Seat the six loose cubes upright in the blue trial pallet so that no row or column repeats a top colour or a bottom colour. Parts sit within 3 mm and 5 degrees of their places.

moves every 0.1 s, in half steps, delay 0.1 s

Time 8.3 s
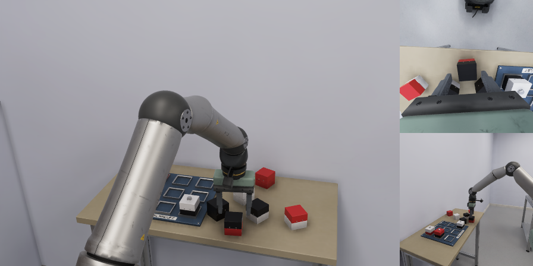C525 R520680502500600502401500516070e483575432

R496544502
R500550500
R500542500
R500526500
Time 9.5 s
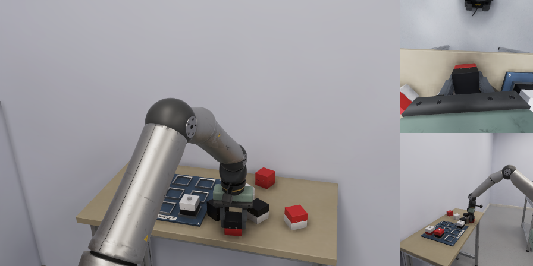C525 R520693502500600502401500517050e485581437

hold
R500484500
R498464501
R495436509
R488418521
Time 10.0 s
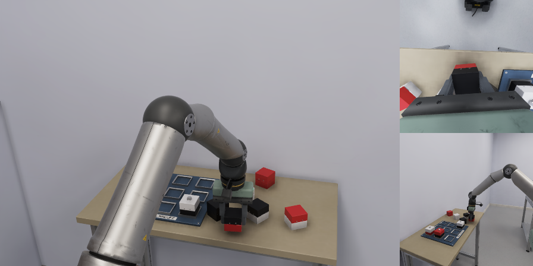C525 R519688502500600502401500517050e484579435

R471424547500502500500
R455444570
R448472587500504500500
R443490591500506500500
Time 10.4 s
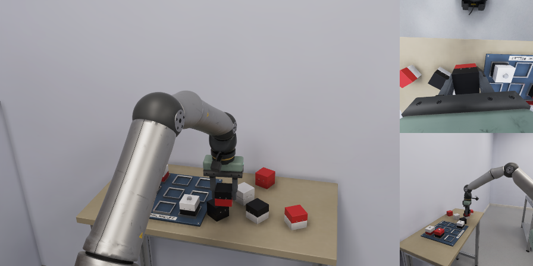C525 R512673514501600502402500518050e479577436

R442500594500508500500
R442504594500508500500
R448520587501506502500
R454538575503506501500
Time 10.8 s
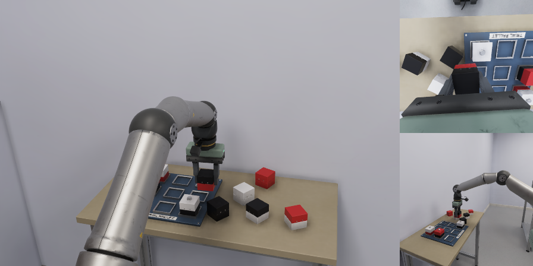C525 R501673532501600501403500524050e474590449

R467550551502506499500
R482554528502506499500
R494542512500506500500
R499526503
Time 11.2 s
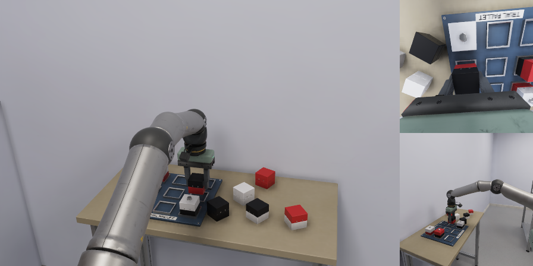C525 R493685545501600501404500529050e471605458

R500512500
hold
hold
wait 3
R501498497
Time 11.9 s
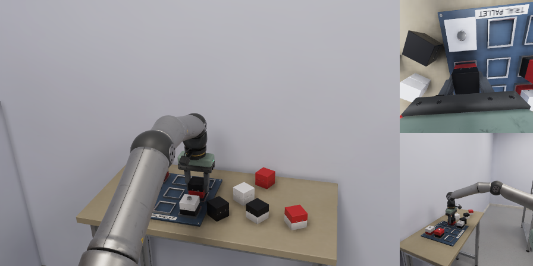C525 R493687545501600501404500529050e471607459

hold
hold
hold
R498504501502500499500
R499508503
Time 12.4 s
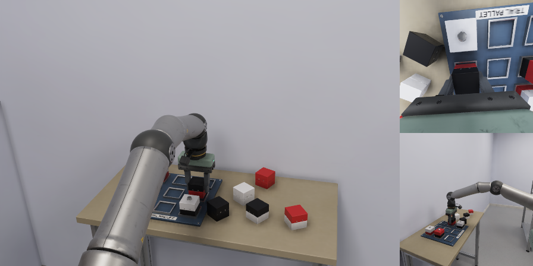C525 R493687544501600501404500529050e471606458

R499512503
R500514500
R499512498
R499512498501500502500
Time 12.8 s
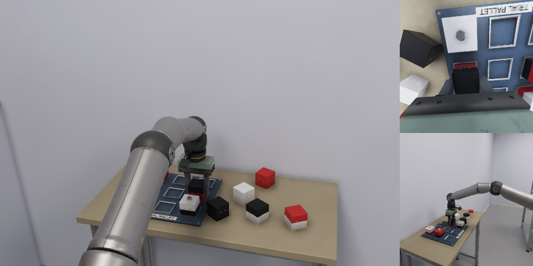C525 R493689545501600502404500529050e471607459

hold
R500500500
hold
hold
R500502500500500500520
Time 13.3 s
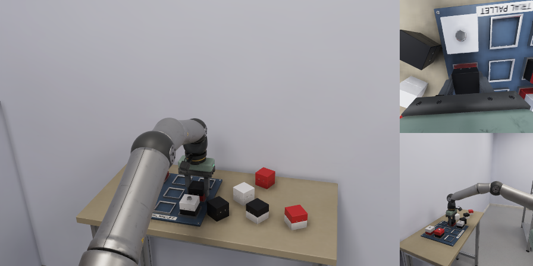C525 R493691545500600502404500530050e472607459

hold
hold
hold
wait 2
R500486500
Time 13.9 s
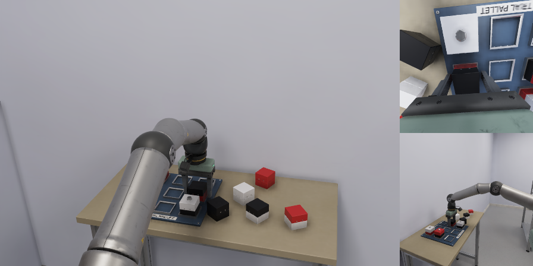C525 R493691545500600502404500530070e472608459

R500468500500502500500
R501442502502508499500
R507428501503516496500
R536434496506526495500
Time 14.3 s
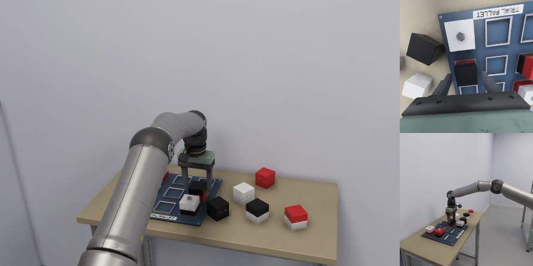C525 R493682545501600503406500534070e471605458

R566456491508530494500
R587480488508532494500
R592494488508532494500
R593506487508532494500
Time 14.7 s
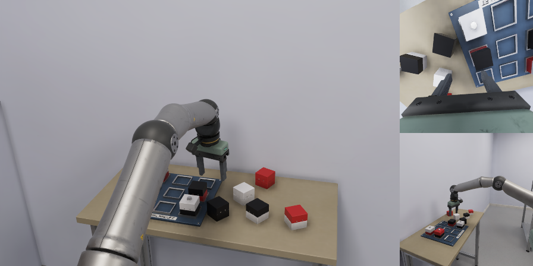C525 R508674543507599508416501555070e474599454

R590512489508532494500
R573520490508534494500
R554526492508532494500
R531524496505522496500
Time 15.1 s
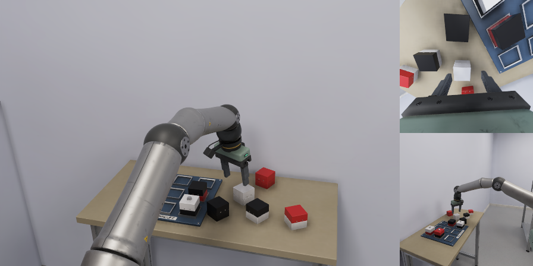C525 R526677540514598512433501574070e480601453

R513518500504512498500
R503510501502504499500
hold
hold
